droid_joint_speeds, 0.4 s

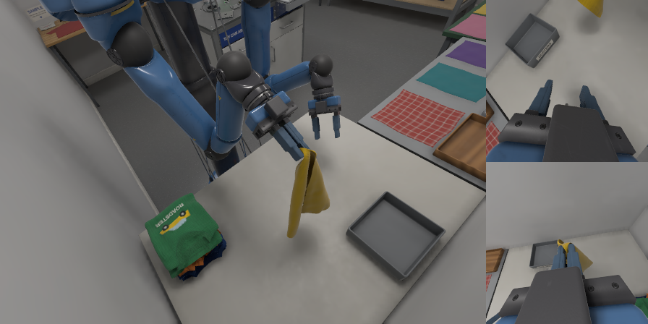R joints -24 23 140 -21 -104 7, 550 -91 414, 86 0 -50, 0 -100 1, 8. L joints 9 -12 138 27 -95 -65, 433 172 180, 53 -37 -77, -81 -49 -33, 55. Torso joints 691. Base. Camera 760 -329 796, -56 28 -78, 61 77 -16

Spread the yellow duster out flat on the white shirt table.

[0.00, 0.00, 0.00, 0.00, 0.00, 0.00, 0.93, 0.00, 0.00, 0.00, 0.00, 0.00, 0.00, 0.41, 0.000, 0.000, 0.000, 0.000]
